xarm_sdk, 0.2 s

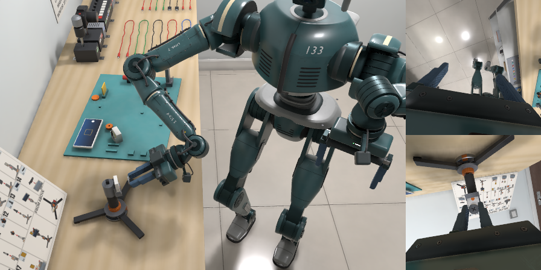R 524 -267 140, 69 -61 -38, 66 75 0, 23. L 387 253 372, 0 0 -100, 0 -100 0, 110. Base. Camera 1003 269 1025, -59 -37 -71, -53 85 0
right.set_servo_cartesian([524.0, -267.3, 140.2, -179.5, 67.8, 139.1])
right.set_gripper_position(174)
left.set_servo_cartesian([387.0, 252.9, 372.4, -180.0, 0.0, 0.1])
left.set_gripper_position(850)
base.move(0.0, 0.0, 0.0)

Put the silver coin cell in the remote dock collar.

right.set_servo_cartesian([530.2, -272.2, 140.0, -179.9, 68.0, 139.2])
right.set_gripper_position(0)
left.set_servo_cartesian([386.9, 252.8, 372.5, -180.0, 0.0, 0.1])
